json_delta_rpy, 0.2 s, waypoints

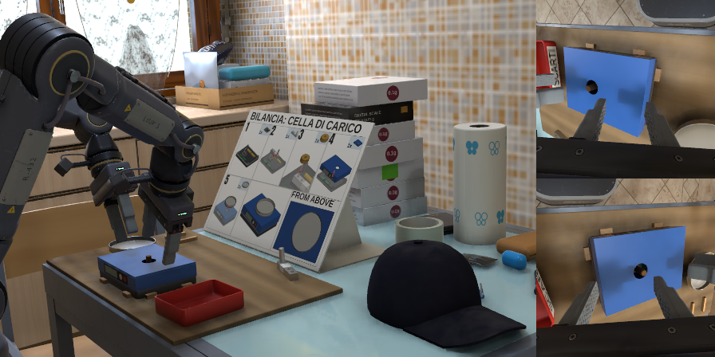R 433 -62 93, 0 44 -90, 0 90 44, 68. L 433 72 90, 0 -48 -88, 0 88 -48, 48. Base. Camera -140 -1242 465, 56 81 -20, 82 -58 -5

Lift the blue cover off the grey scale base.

{"right": {"position": {"x": 0.8, "y": 0.0, "z": -8.6}}, "left": {"position": {"x": 0.3, "y": -1.3, "z": -8.6}, "rotation": {"roll": 0.0, "pitch": 0.0, "yaw": -0.1}}, "base": {"forward": 0.1, "left": 0.0, "turn_left": 0.0}}
